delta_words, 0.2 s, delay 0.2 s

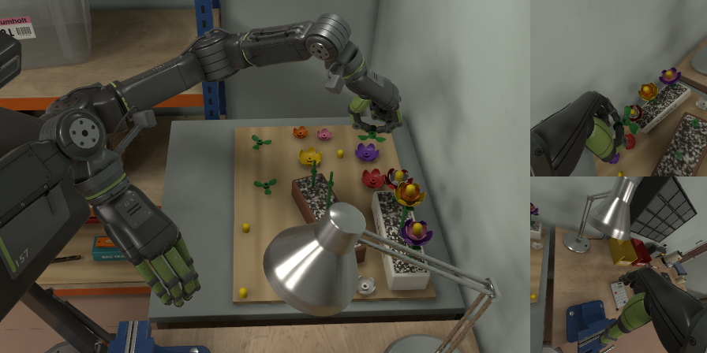R -147 681 512, 1 100 0, 79 0 -61, 96, tips 15 -12 123, 21 106 124, 4 106 125, -13 107 122, -28 104 102. L 212 754 889, 0 100 1, -99 0 13, 2, tips 18 -34 106, 19 -57 108, 6 -44 65, -10 -42 58, -22 -41 53. Base. Camera 998, 0 70 71, 100 0 0

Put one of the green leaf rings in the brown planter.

R away 1 L down 1 away 1 close 2t500496498i501503498m500500501r499500500l501500500 B516476618
